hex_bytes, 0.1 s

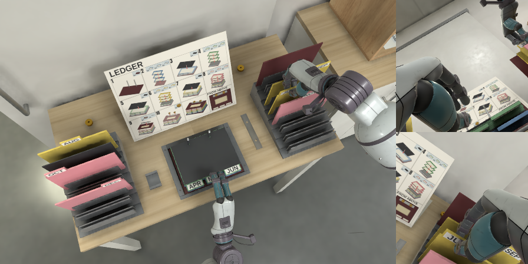R 295 893 511, -5 99 13, -36 -14 92, 0, tips 22 47 154, 30 66 153, 4 67 153. L 56 1038 249, -23 25 94, 2 97 -25, 12, tips 21 -42 153, 33 -75 155, 9 -75 155. Base. Camera 1114, -1 93 38, 100 1 0

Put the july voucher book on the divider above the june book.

800800800800800800FFF800800800800800800800800800800800800800800800E52800800800800800800800800800800800800
